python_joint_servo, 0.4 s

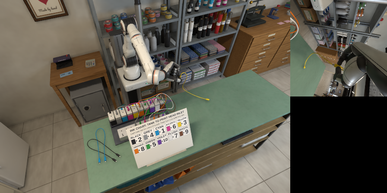R joints -2 14 104 16 121 122, 493 254 1196, 23 83 -50, -96 27 -1, 0, tips 25 53 154, 27 80 156, 9 64 89, -15 61 79, -31 59 73. Torso joints 584. Base. Camera 1249 -260 1960, -66 20 -73, 36 93 -7
arm.servo_j([-0.028, 0.244, 1.822, 0.286, 2.107, 2.128])
arm.gripper.move(0.000)
arm.move_thumb(0.025, 0.053, 0.154)
arm.move_index(0.027, 0.080, 0.156)
arm.move_middle(0.009, 0.064, 0.089)
arm.move_ring(-0.015, 0.061, 0.079)
arm.move_little(-0.031, 0.059, 0.073)
torso.move(0.584)
base.move(0.000, 0.000, 0.000)

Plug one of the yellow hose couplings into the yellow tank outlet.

arm.servo_j([-0.028, 0.244, 1.822, 0.286, 2.106, 2.129])
arm.move_thumb(0.029, 0.075, 0.142)
arm.move_index(0.030, 0.059, 0.143)
arm.move_little(-0.030, 0.059, 0.073)
base.move(0.000, -0.098, 0.001)
